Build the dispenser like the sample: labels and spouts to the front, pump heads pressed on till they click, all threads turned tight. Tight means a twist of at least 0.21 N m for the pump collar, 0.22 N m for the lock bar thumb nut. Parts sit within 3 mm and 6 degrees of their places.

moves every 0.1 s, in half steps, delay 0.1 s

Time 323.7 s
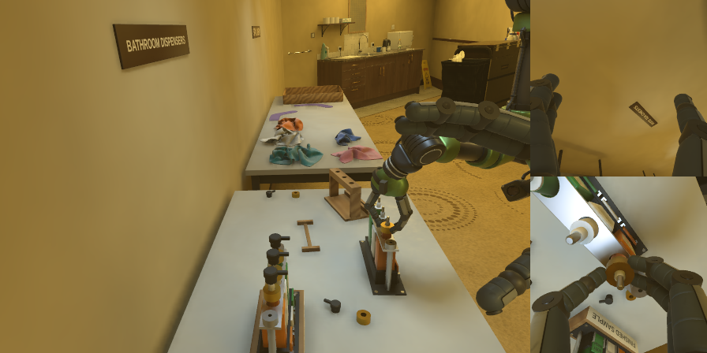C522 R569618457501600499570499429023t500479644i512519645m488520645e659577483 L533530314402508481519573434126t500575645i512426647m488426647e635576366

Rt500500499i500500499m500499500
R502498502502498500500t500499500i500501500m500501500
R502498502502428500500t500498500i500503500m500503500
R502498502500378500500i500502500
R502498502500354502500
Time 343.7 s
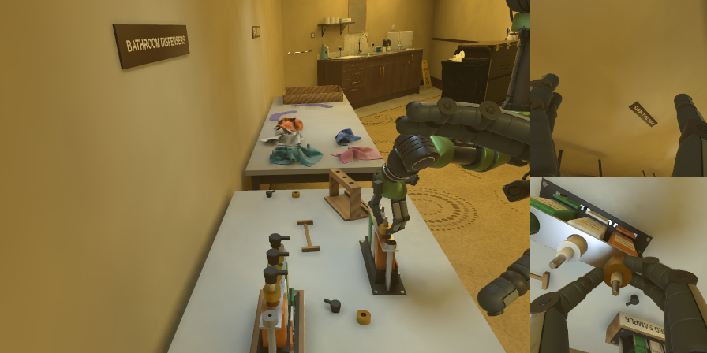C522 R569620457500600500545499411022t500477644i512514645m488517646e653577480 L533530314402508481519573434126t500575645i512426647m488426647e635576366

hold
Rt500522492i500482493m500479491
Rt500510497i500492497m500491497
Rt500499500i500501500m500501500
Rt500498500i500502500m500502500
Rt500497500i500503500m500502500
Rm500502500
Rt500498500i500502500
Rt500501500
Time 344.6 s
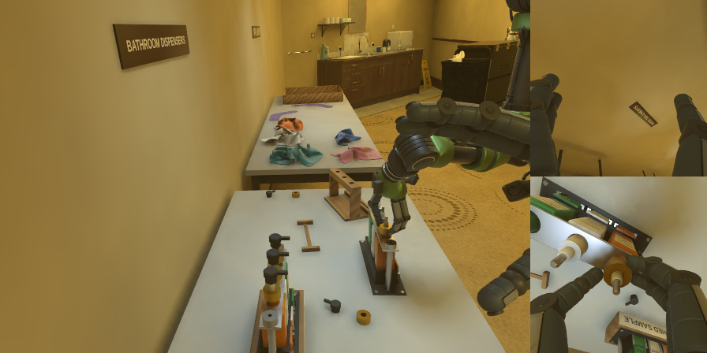C522 R569620457500600500546499411029t500473644i512518646m488521647e653577480 L533530314402508481519573434126t500575645i512426647m488426647e635576366

R502500502500498500500t500503499
R500500502500474500500t500504499i500500499
R500498502500440502500t500503500
R500498502500412502500
R502498502500400502500i500499500
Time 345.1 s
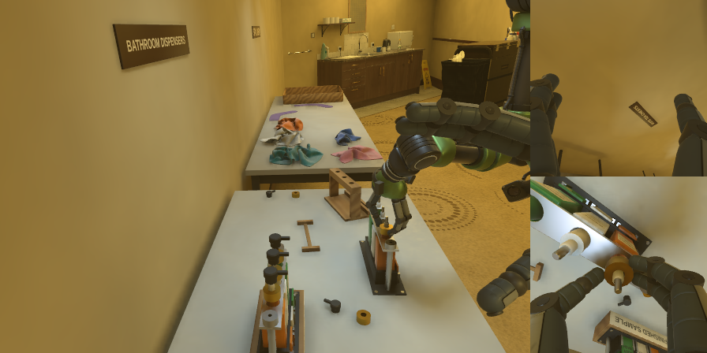C522 R568620457501600500561500421028t500476643i512520645m488522647e654577481 L533530314402508481519573434126t500575645i512426647m488426647e635576366

R500498502500420502500i500498500
hold
hold
hold
hold
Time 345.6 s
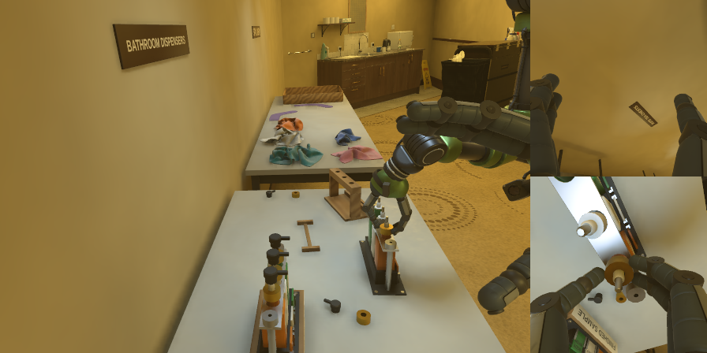C522 R568619457500600500588500453028t500476644i512520646m488522647e661577484 L533530314402508481519573434126t500575645i512426647m488426647e635576366

Ri500498500
Rt500497502i500502501m500494500
hold
Ri500501500m500499499
Rt500509497i500493498m500493497
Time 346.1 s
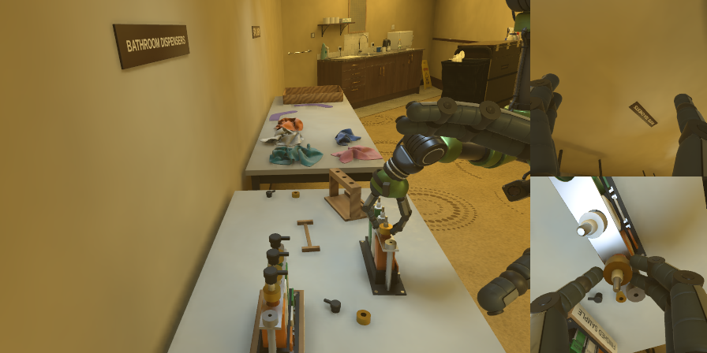C522 R568619457500600500588500453029t500473645i512521647m488519647e661577484 L533530314402508481519573434126t500575645i512426647m488426647e635576366

Rt500521492i500483494m500485493
Rt500527488i500479492m500479491
R502498502500504500500t500519493i500485495m500484494
R502496502500514500500t500519493i500484494m500483494
R502496502500526500500m500482493
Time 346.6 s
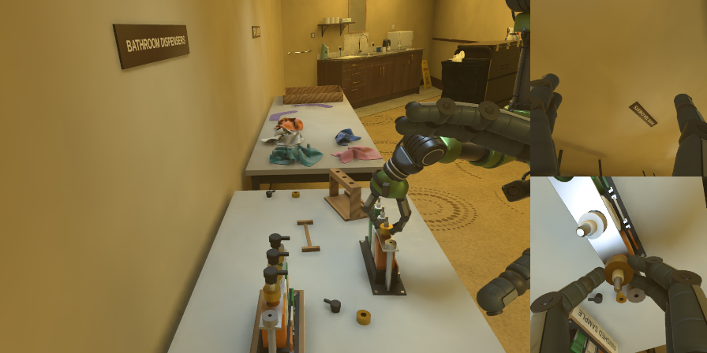C522 R568620458500600500588500452023t500478644i512518646m488518646e661577484 L533530314402508481519573434126t500575645i512426647m488426647e635576366

R502496502500534500500t500520493i500483494
R502498500500538502500t500522491i500482493m500480492
R502498502500538502500t500525489i500480492m500478491
R502498502500536500500t500527488i500479491m500476490
R502498502500530500500
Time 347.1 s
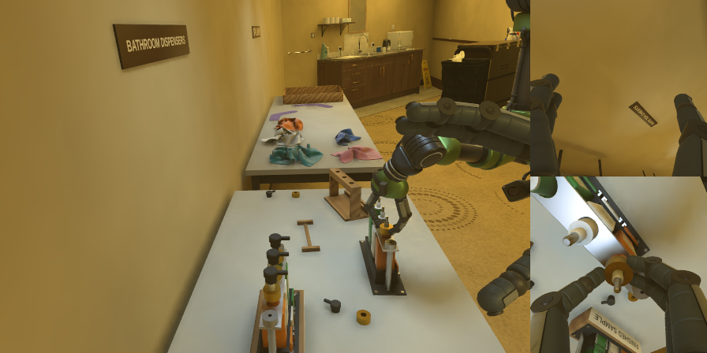C522 R568620457500600500574500433022t500478644i512517645m488518646e659577483 L533530314402508481519573434126t500575645i512426647m488426647e635576366

R502498502500490500500m500475489
hold
hold
hold
hold
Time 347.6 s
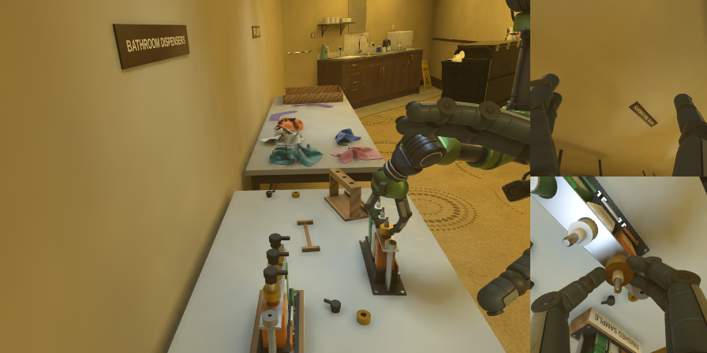C522 R568620457500600500576500435022t500478644i512517645m488518646e659577483 L533530314402508481519573434126t500575645i512426647m488426647e635576366

Rt500514495i500489496m500487495
Rt500501500i500499500m500499500
Rt500499500i500501500m500501500
Rt500498500i500502500m500502500
Rt500497500i500503500m500503500
Rt500494500i500508500m500508500
Rt500494501i500509500m500509500
Rt500498501i500506500m500506500
Rt500500501m500502500
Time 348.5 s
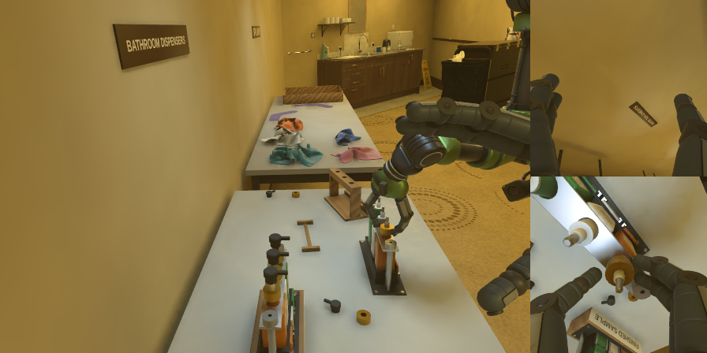C522 R568619457500600500576500435038t500471645i512526646m488527647e659577483 L533530314402508481519573434126t500575645i512426647m488426647e635576366

hold
R502488502
R502468502
R500442500t500497500i500503501m500503500
R499420496500496500500
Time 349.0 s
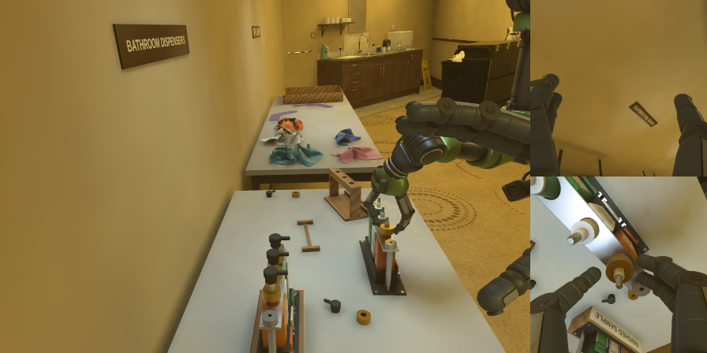C522 R568617458500600500576500435041t500471645i512528646m488529647e658577483 L533530314402508481519573434126t500575645i512426647m488426647e635576366

R494416487500492500500t500497500i500503500m500502500
R486428470500488500500
R470456446500482500500
R454484418500474500500
R441512395500464500500
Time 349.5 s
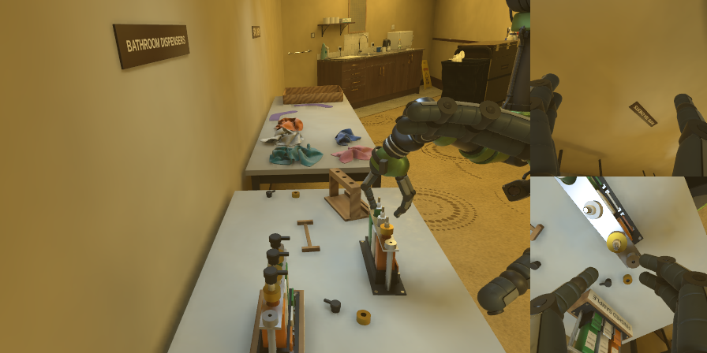C522 R565603452500600500581500441046t500468645i512531646m488531647e652577480 L533530314402508481519573434126t500575645i512426647m488426647e635576366

R433536380500456500500
R431558380500450500500
R435578386498448500500
R444600403498448502500
R457620423498450502500
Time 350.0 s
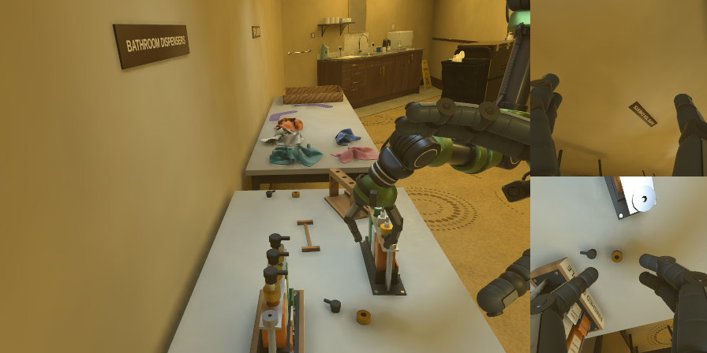C522 R551613429501600501595500469047t500468645i512531646m488531647e639574470 L533530314402508481519573434126t500575645i512426647m488426647e635576366

R472636447498454502500
R484642470498460502500
R494630487498470502500
R499606496496482503500
R502572502498490500500
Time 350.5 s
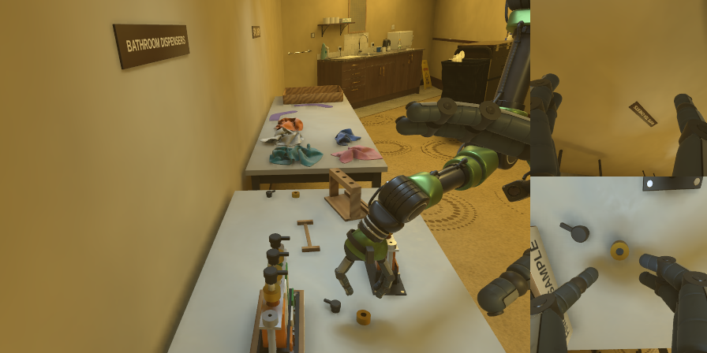C522 R545640419500600501600500498047t500468645i512532646m488531647e634573466 L533530314402508481519573434126t500575645i512426647m488426647e635576366

R503540504498496500500
hold
hold
hold
hold
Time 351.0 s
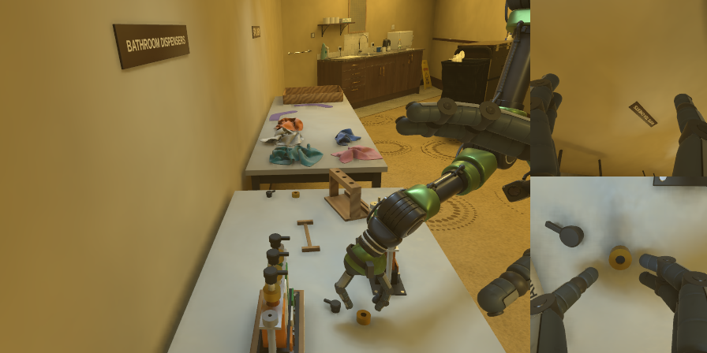C522 R545647419500600500600500500047t500468645i512532646m488531647e633572466 L533530314402508481519573434126t500575645i512426647m488426647e635576366

hold
R502516502t500501500i500499500m500499500
R505536503t500506499i500496499m500495499
R505548503t500501500i500499500m500499500
R505546503t500506499i500495500m500495499
R502532502t500500501i500499500m500499500
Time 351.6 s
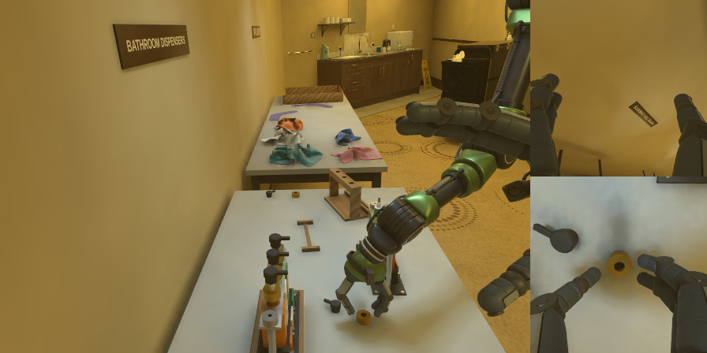C522 R545652420500600500600500500041t500471645i512530646m488529646e632572466 L533530314402508481519573434126t500575645i512426647m488426647e635576366

Rt500504500i500497500m500497500
Rt500498500i500500501m500501500
Rt500504500i500497500m500497500
Rt500504500i500495500m500496500
Ri500495500
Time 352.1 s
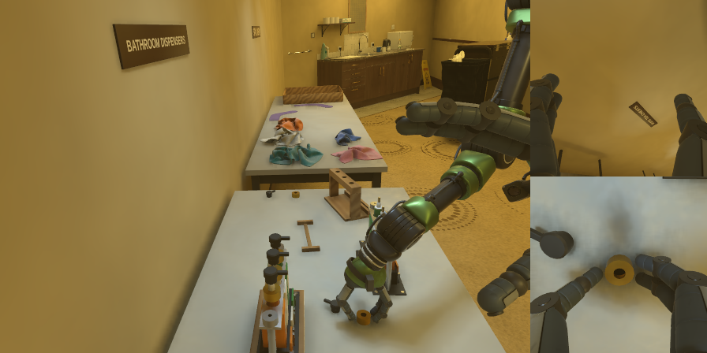C522 R545656419500600500600500500033t500475645i512525646m488525646e631572465 L533530314402508481519573434126t500575645i512426647m488426647e635576366

Rt500505500i500495500m500496500
Rt500504500i500495500m500496500
Rt500502500i500495500m500496500
Ri500499500m500501500
Rt500506498i500496498m500498499
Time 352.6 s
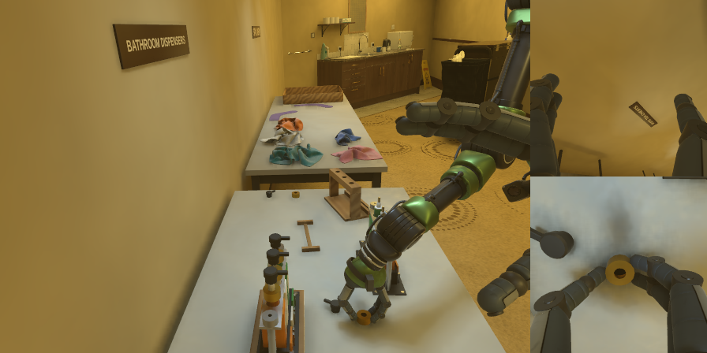C522 R545656419500600500600500500026t500478646i512521647m488521646e631572465 L533530314402508481519573434126t500575645i512426647m488426647e635576366

Rt500511496i500493497m500494498
Rt500513495i500490496m500490497
hold
hold
R502476502i500490497
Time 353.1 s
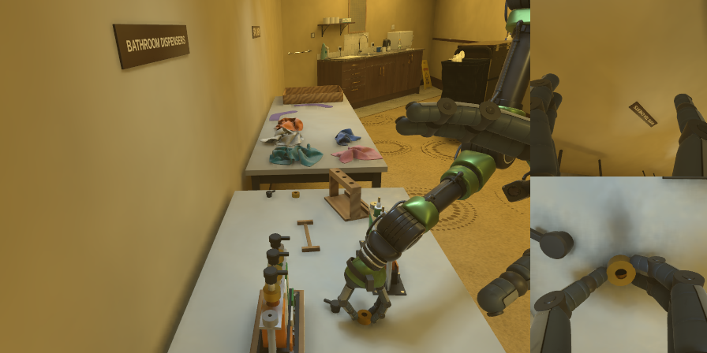C522 R545656420500600500600500500024t500480644i512521646m488521646e631572465 L533530314402508481519573434126t500575645i512426647m488426647e635576366

R502450502
R503412504500504500500
R505384505500506500500
R508362511500510500500
R511350519500514500500
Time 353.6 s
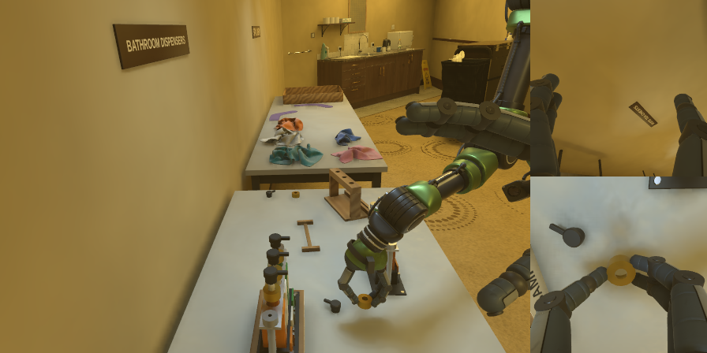C522 R545641420500600500600500498024t500480644i512521646m488521646e634573467 L533530314402508481519573434126t500575645i512426647m488426647e635576366

R517348534500518500500
R523352551500518500500
R535366574500520500500
R544382595500520498500
R552402614500522498500
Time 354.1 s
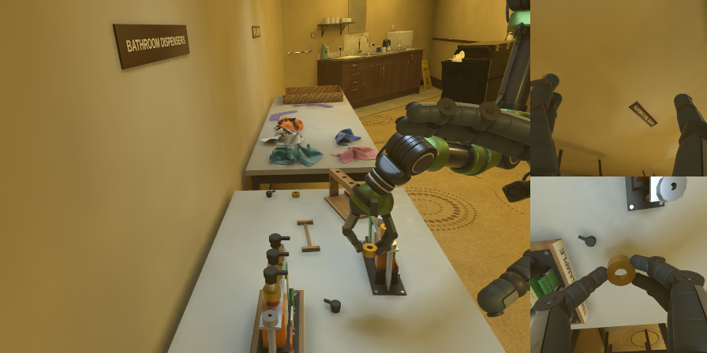C522 R549612429499600500599501486024t500480644i512521646m488521646e639574470 L533530314402508481519573434126t500575645i512426647m488426647e635576366

R558420625502522498500
R561438635502520500500
R562454639502518500500
R562472637502516500500
R558490627502514498500
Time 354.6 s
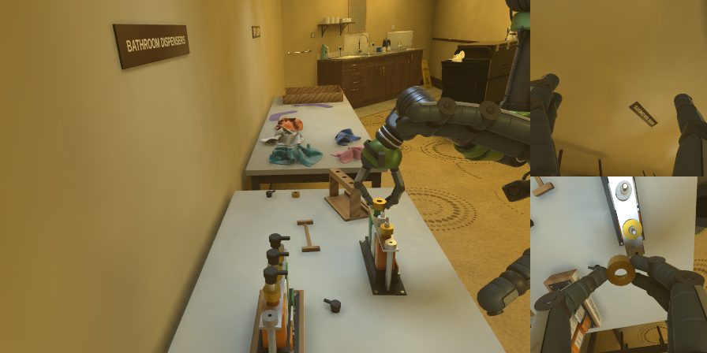C522 R561597454499600499596501472024t500480644i512521646m488521646e650577479 L533530314402508481519573434126t500575645i512426647m488426647e635576366

R547514602502512498500
R535534574
R520550544500506500500
R511554523
R505542509
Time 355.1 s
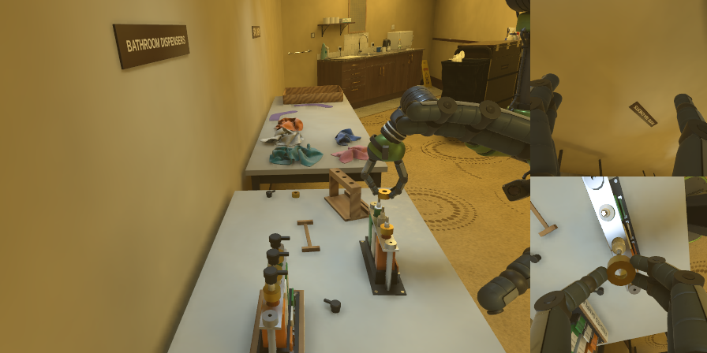C522 R569602471500600499594500466024t500480644i512521646m488521646e664577484 L533530315402508481519573434126t500575645i512426647m488426647e635576366

hold
hold
hold
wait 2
R500502502498500498500
R499508504495500497500t500510497m500490497
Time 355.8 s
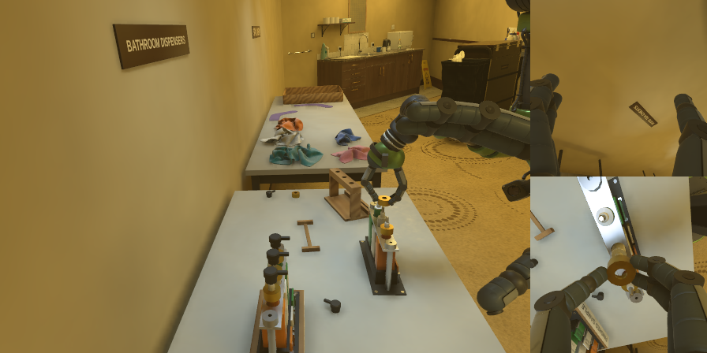C522 R570606472500600500594500465024t500480644i512521646m488521646e666577485 L533530314402508481519573434126t500575645i512426647m488426647e635576366

R497512505495500497500
R498514502495500497500
R500514502
R502514502
R504514501
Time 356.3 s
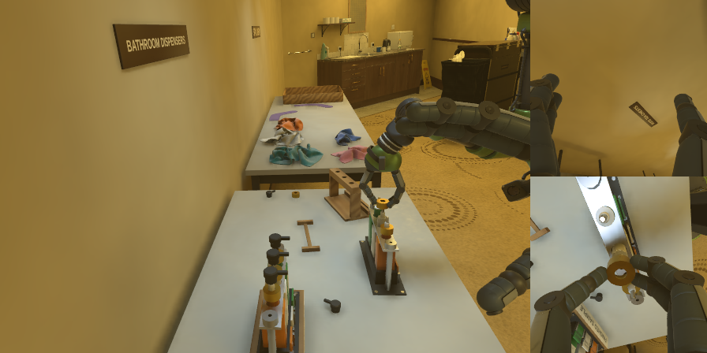C522 R569609472502600497594497465024t500480645i512521646m488521646e666577484 L533530314402508481519573434126t500575645i512426647m488426647e635576366

R504514499
R502514500
R502514500
R502514502
R502514502
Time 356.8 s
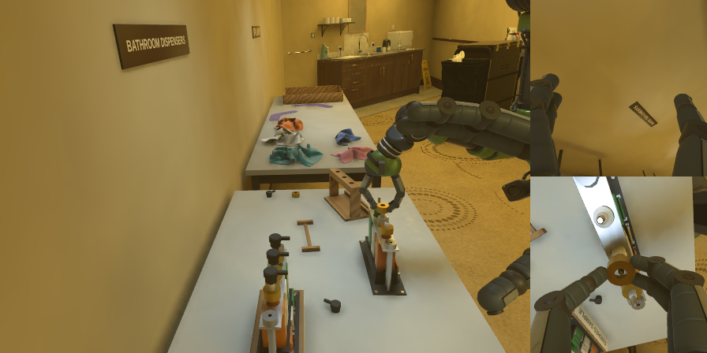C522 R569612472502600497594497465024t500480645i512521646m488521646e666577484 L533530314402508481519573434126t500575645i512426647m488426647e635576366

R502514502
R502514502
R502514500
R502514500
R502514500
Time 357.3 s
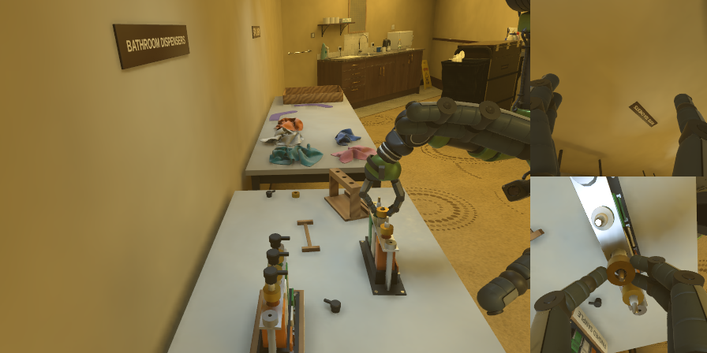C522 R569615472502600497594497465024t500480645i512521646m488521646e667577484 L533530314402508481519573434126t500575645i512426647m488426647e635576366

R502514502
R502514502
R502514502
R502512502
hold
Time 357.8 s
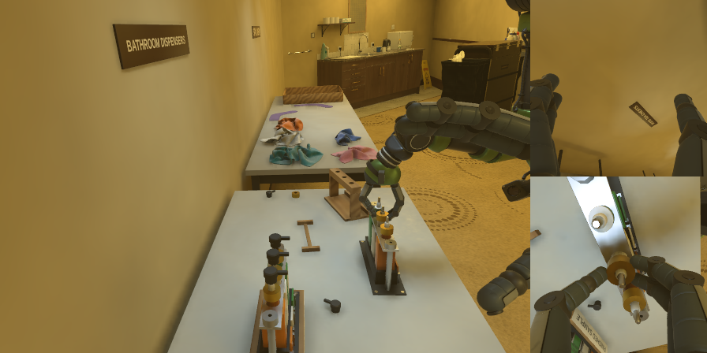C522 R569618472502600497594497465024t500480645i512521646m488521646e668577485 L533530314402508481519573434126t500575645i512426647m488426647e635576366

R502498502
hold
hold
hold
hold
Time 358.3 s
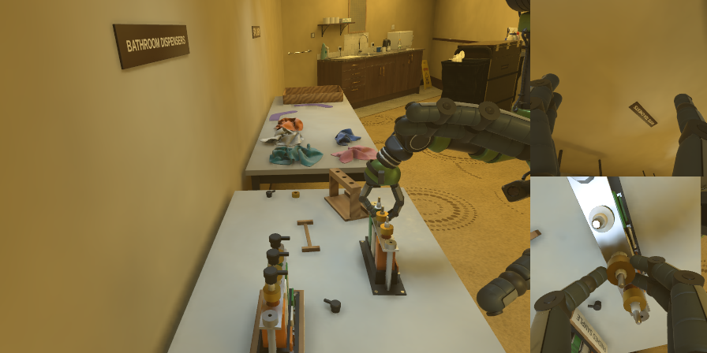C522 R569618472502600497594497465024t500480645i512521646m488521646e668577484 L533530314402508481519573434126t500575645i512426647m488426647e635576366

hold
R502500502500532500500
R502500502500564500500t500508498i500491498m500492497
R504500501500590500500t500507498i500492498
R504500501500598500500t500506499i500493499m500493498
R504500501500602500500t500505499i500495499m500495499
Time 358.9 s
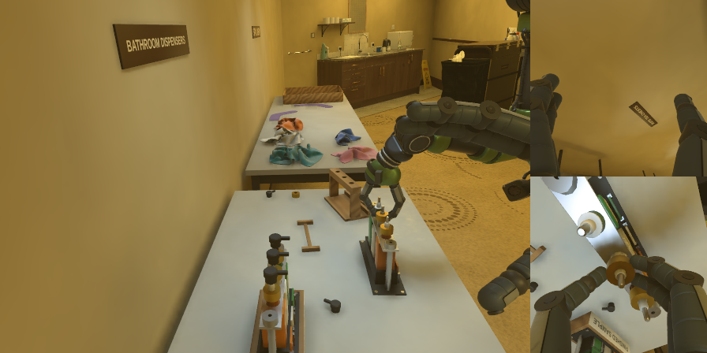C522 R569618472501600496581497442024t500479645i512521646m488520646e665577484 L533530314402508481519573434126t500575645i512426647m488426647e635576366

R504500501500602500500t500505499
R504500501502602500500t500504499i500497499m500497499
R504500501502596500500t500502499i500498499m500498499
R502500500506568499500t500501500i500499500m500499500
R502498498508530497500t500499500i500501500m500501500
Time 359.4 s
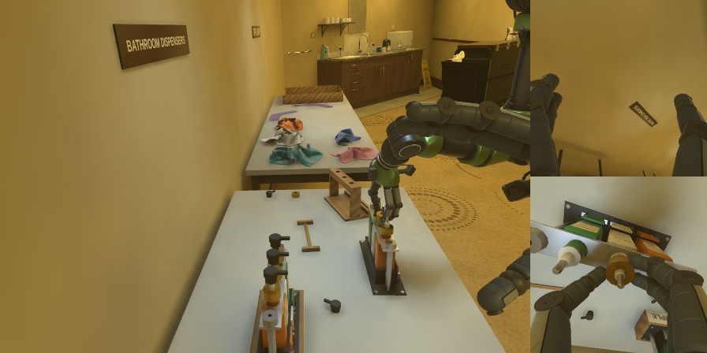C522 R570618472498600497523497403025t500479645i512521646m488521646e656577482 L533530314402508481519573434126t500575645i512426647m488426647e635576366

R499498496508474497500t500498500i500502500m500502500
R502498498504426497500t500497500i500503500m500503500
R502498500502394498500t500497500i500504500m500504500
R502498502500380500500t500497500m500502500
R502498502500376500500
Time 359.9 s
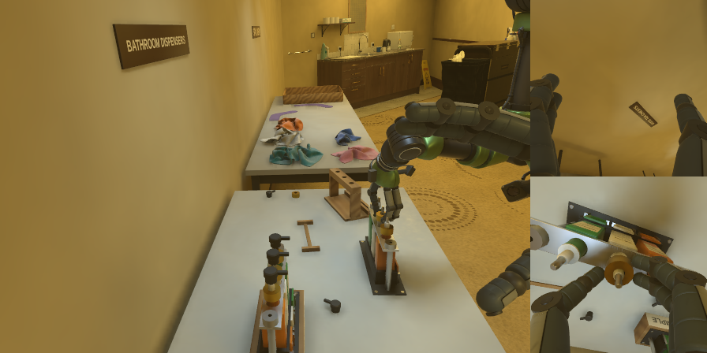C522 R570618472501600500539500408032t500475645i512524647m488524646e657577482 L533530314402508481519573434126t500575645i512426647m488426647e635576366

R500498500500374502500
R500498500498374502500i500501500m500501500
R500498500498380502500t500504500i500496500m500497500
R500498502499414504500t500505499i500496499
R500498502501462504500t500520493i500484495m500485496
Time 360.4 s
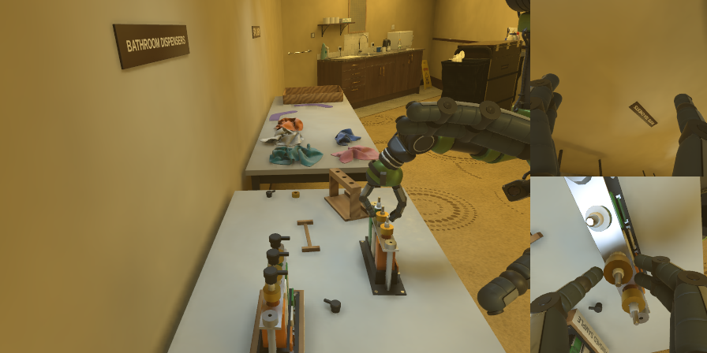C522 R570618471501600500596499472034t500474645i512525647m488525646e669576485 L533530314402508481519573434126t500575645i512426647m488426647e635576366

R502500502500530502500t500503500i500498500m500498500
R504500501500586500500t500512496i500489497m500492498
R502500502500626500500t500520492i500482494m500486495
R502500502500646500500t500516494i500487496m500490497
R503500504502654502500t500517494i500486496m500491497
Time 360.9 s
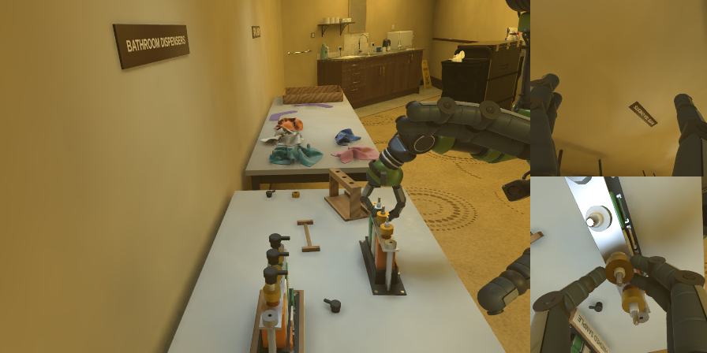C522 R570618471501600500590499455023t500479644i512521646m488518645e668577485 L533530314402508481519573434126t500575645i512426647m488426647e635576366

R505498503502652502500t500513496i500489497m500493498
R504498501502614502500t500505498i500496499m500497499
R504498501502560500500t500499500i500501500m500501500
R502498500502480500500t500498500i500502500m500502500
R502500502500416498500t500498500i500503500m500503500
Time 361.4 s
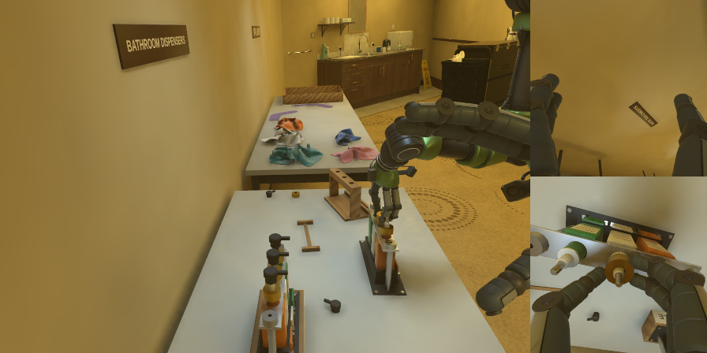C522 R569618472499600500521500402026t500477645i512521646m488519645e655577482 L533530314402508481519573434126t500575645i512426647m488426647e635576366

R502500502500370498500t500498500i500503500m500503500
R502498502500352500500i500502500
R502498500500348502500
R500498500501352504500t500501500i500498500m500500501
R498496500499390504500t500502500i500498500
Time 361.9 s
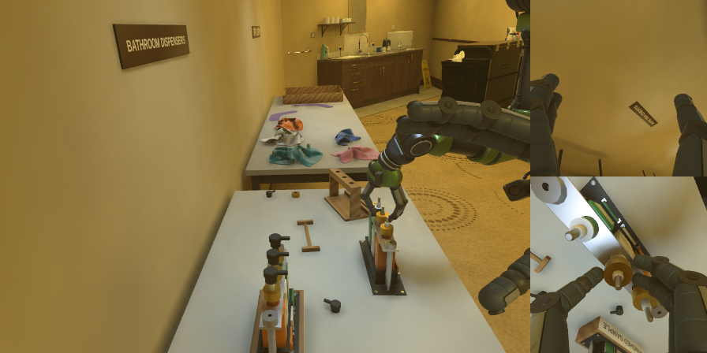C522 R570618472502600500584498446032t500474645i512525646m488522646e666577485 L533530314402508481519573434126t500575645i512426647m488426647e635576366

R498496500499440504500t500515495i500488497m500489497
R500496502499512504500t500530486i500477491m500477491
R502500502500576502500t500536479i500471487m500471486
R502500502500622500500t500528486i500476490m500476490
R502498502500644500500t500523490i500481493m500481493
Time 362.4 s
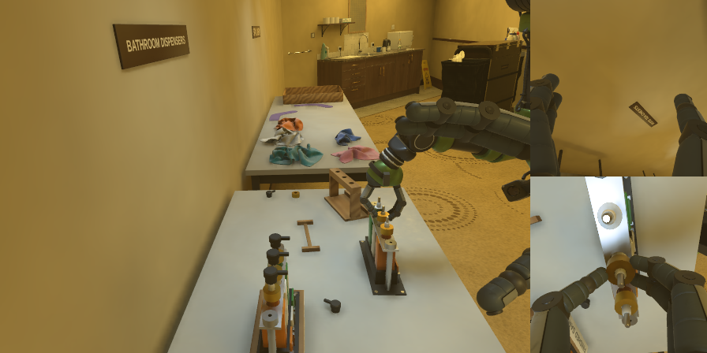C522 R570618472500600500597500476022t500480643i512520645m488519645e670576485 L533530314402508481519573434126t500575645i512426647m488426647e635576366

R502498502502654502500t500520492i500483494m500483494
R502498502502656502500t500518493i500485495m500485495
R502498502504624501500t500509497i500493498m500493498
Rt500500499i500501500m500500499
R502498502502496500500t500499500i500501500m500501500
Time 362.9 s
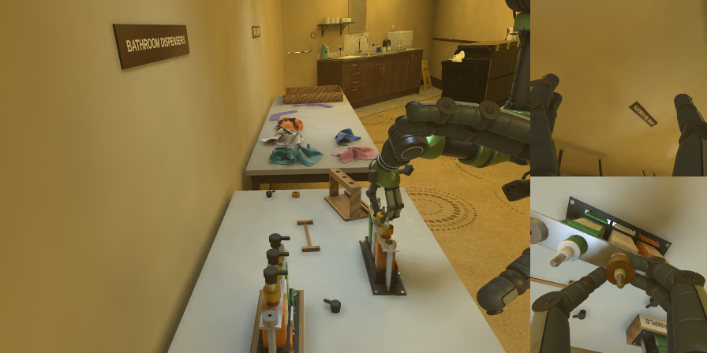C522 R570618472500600499531499405023t500480643i512521645m488520645e656577482 L533530314402508481519573434126t500575645i512426647m488426647e635576366

R502498502500426500500t500498500i500502500m500502500
R504498501500378500500
R502498502500356500500
R502498500500350502500
R500498500500350502500t500499501i500501501m500502501
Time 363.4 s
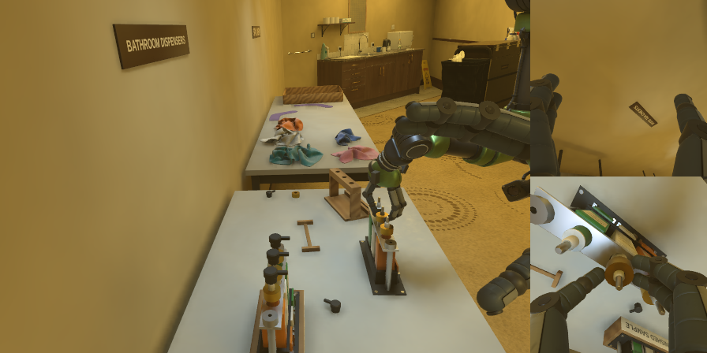C522 R570618472501600500567499426029t500476644i512523646m488522646e662577484 L533530314402508481519573434126t500575645i512426647m488426647e635576366

R498498500501380504500t500501501i500498500m500498500
R498498500499428504500t500519493i500484495m500484495
R500498500499496504500t500535482i500471488m500471488
R502498502498564502500t500537478i500470486m500469485
R502498502500614500500t500531483i500475489m500473488
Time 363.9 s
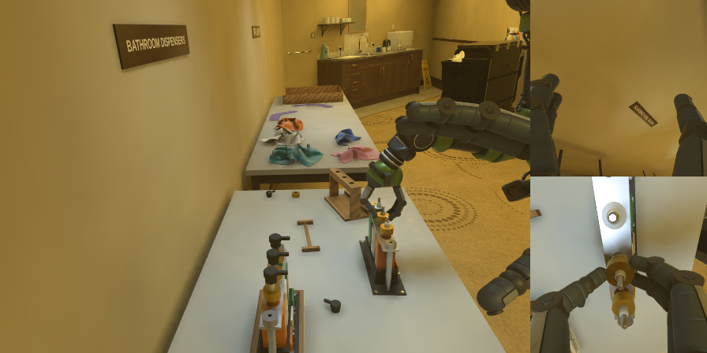C522 R569619472500600500599500488022t500480643i512519645m488520645e671576485 L533530314402508481519573434126t500575645i512426647m488426647e635576366

R502498502500640502500t500527487i500478491m500475490
R502498502502652502500t500522492i500482494m500480493
R502498502502656502500t500522491
R500498502502632502500t500512496i500491497m500489497
R500498502502584502500t500500499i500500499m500499500
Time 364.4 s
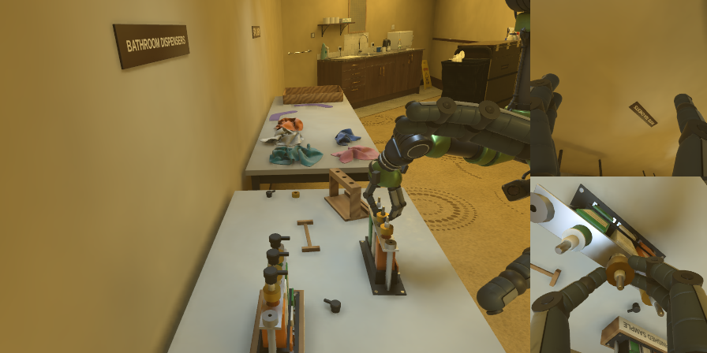C522 R570619472500600499552499415022t500480643i512519645m488519646e660577483 L533530314402508481519573434126t500575645i512426647m488426647e635576366

R500498502502512500500t500499500i500501500m500501500
R502498500502440498500t500498500i500502500m500502500
R502498500502386498500t500500499
R502498500500358500500
R502498502500350502500m500501499
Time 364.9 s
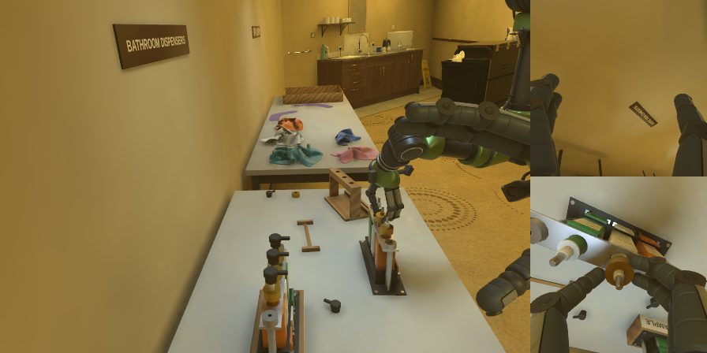C522 R570619472501600500547499412028t500476643i512521645m488522646e658577483 L533530314402508481519573434126t500575645i512426647m488426647e635576366

R502498502498350502500
R500498500499372504500
R498496500499418504500
R498498500501460504500
hold
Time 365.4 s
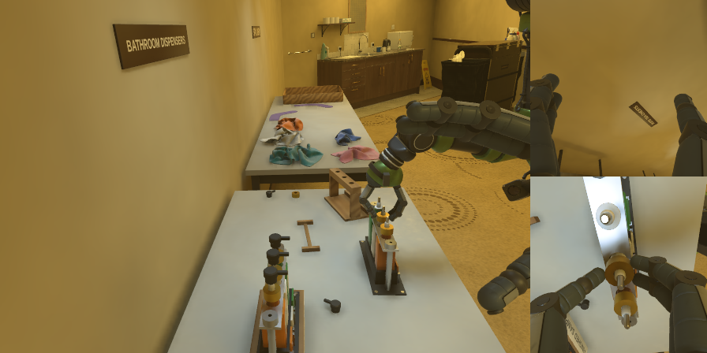C522 R570618472501600500599499487029t500476643i512522645m488523645e670576485 L533530315402508481519573434126t500575645i512426647m488426647e635576366

Rt500502500
hold
Rt500495502i500502501m500500501
Rt500502501i500497500m500498500
R504498501498506500500t500517494i500485495m500486496
